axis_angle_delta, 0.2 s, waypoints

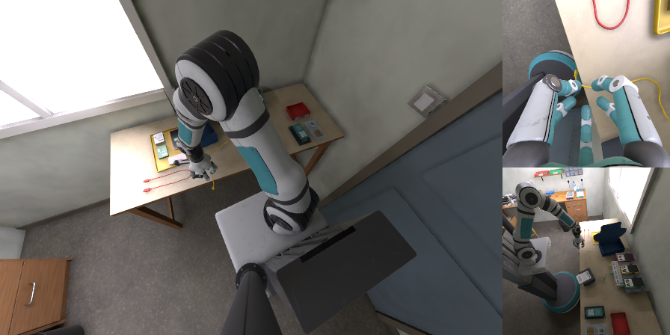R 429 201 933, 0 -1 -100, 27 -96 1, 37, tips 0 -26 146, 26 -8 146, 15 21 147, -15 21 147, -25 -8 147. Base. Camera -1 160 1692, 42 -21 -89, -44 -90 0

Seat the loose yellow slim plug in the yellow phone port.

position: -5.2 2.3 -0.5; rotation: 0.00 -0.02 1.00 61.9; gripper: 2.8; thumb: 0.0 0.2 0.1; index: -0.2 0.1 0.0; middle: -0.2 -0.2 0.0; ring: 0.1 -0.2 0.0; little: 0.2 0.1 0.0
base: 0.0 0.1 0.0
